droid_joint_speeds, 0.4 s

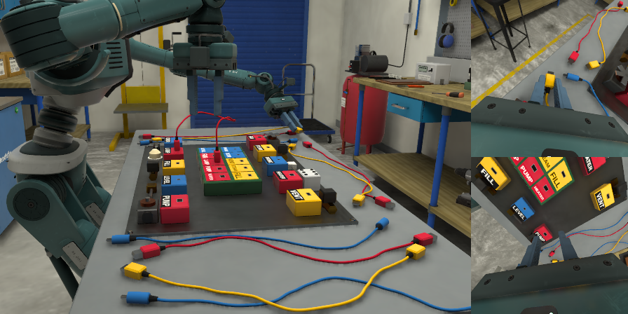R joints 111 86 -93 121 -82 107 -34, 333 -394 200, -1 -6 -100, 94 -35 1, 36. L joints 72 32 -83 51 -56 45 -62, 678 165 38, 40 -65 -64, -85 -53 0, 18. Torso joints 402. Base. Camera 274 -1201 336, 14 95 -27, 99 -14 0

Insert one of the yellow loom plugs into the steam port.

[0.00, 0.00, 0.00, 0.00, 0.00, 0.00, 0.00, 0.67, 0.35, -0.36, -0.12, -0.49, -0.10, 0.82, -0.26, 1.00, 0.000, 0.000, 0.000, 0.000]
